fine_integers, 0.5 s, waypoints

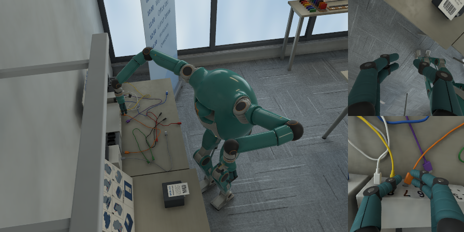R 425 -556 800, 1 11 -99, 29 95 11, 18, tips 0 -17 145, 12 17 146, -12 19 147. L 361 405 985, 1 -5 -100, 1 -100 5, 30, tips 0 24 145, 12 -23 146, -12 -23 146. Base. Camera 1099 1029 2312, -42 -59 -69, -79 61 -5
42450,-55563,80049,-4555,-30983,-1770,1840,0,-1722,14483,1151,1709,14628,-1151,1946,14668,36103,40461,98544,30907,100,98,3008,0,2429,14537,1152,-2285,14649,-1151,-2292,14635,0,0,0

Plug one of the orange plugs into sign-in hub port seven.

42460,-55102,79317,-8097,-30883,515,2438,0,-2238,14582,1151,1852,14687,-1151,1878,14692,36102,40450,98562,30909,101,100,3001,0,2409,14533,1152,-2294,14643,-1152,-2362,14625,9,-4,-2
